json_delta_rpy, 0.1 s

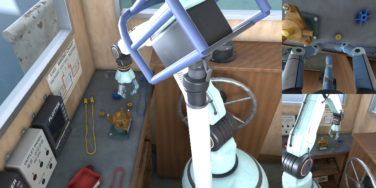R 466 -124 138, 0 1 -100, 10 -100 -1, 33, tips 0 -25 146, 21 12 146, -21 12 146. Base. Camera -201 651 1010, 45 -60 -66, -83 -56 -5

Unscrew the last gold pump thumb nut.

{"arm": {"position": {"x": -12.9, "y": 19.9, "z": 1.4}, "rotation": {"roll": -0.1, "pitch": 0.1, "yaw": -9.7}, "grip": 0.26}}
